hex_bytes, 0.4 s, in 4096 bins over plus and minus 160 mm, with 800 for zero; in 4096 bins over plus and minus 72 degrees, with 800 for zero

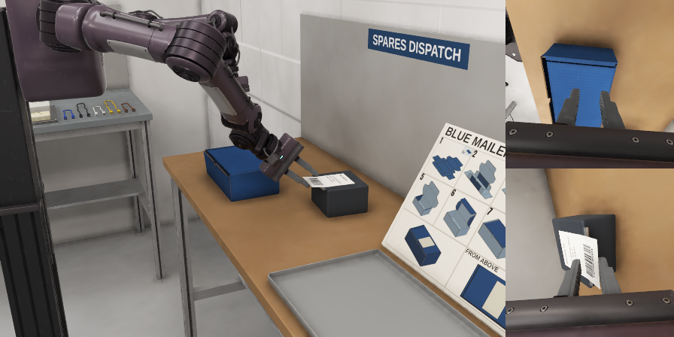R 126 506 1322, 74 65 18, -63 76 -15, 24. L -74 428 1643, 9 97 -24, 94 0 35, 28. Base. Camera 1447, -1 34 94, 100 3 0

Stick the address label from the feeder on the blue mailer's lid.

80486F7D38018007F6FFB801800800800800800BDF800800800
